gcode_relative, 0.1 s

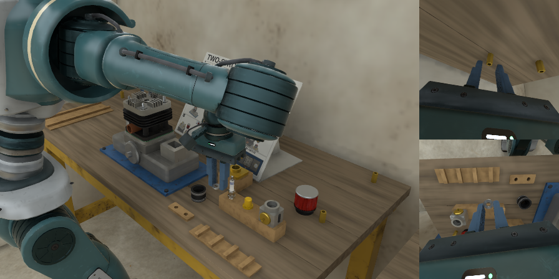R 276 -301 130, 0 -1 -100, -21 98 0, 19. L 614 471 59, 42 21 -88, -46 89 -1, 29. Base. Camera -236 -821 619, 61 65 -46, 73 -68 0

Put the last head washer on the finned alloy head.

T1 G91 G1 X5.8 Y23.0 Z9.6 A-0.1 B-0.1 C2.3 S0.0
